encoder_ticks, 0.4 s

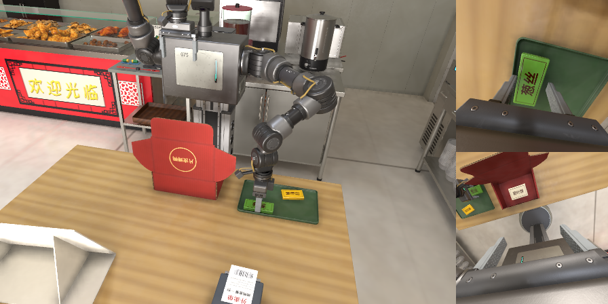R joints 157 6 -101 108 -57 62 -155, 317 -12 488, 0 0 -100, 0 -100 0, 110. L joints 94 45 -122 100 -61 -2 56, 499 359 25, 0 0 -100, -100 -5 0, 61. Torso joints 733. Base. Camera 1421 447 836, -82 -19 -54, -25 97 4
3837,2117,904,3274,1397,2750,281,110,3122,2557,664,3182,1350,2030,2690,61,733,0,0,2048

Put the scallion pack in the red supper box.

3839,2116,902,3271,1396,2753,278,110,3126,2559,647,3197,1364,2025,2699,61,731,0,0,2048
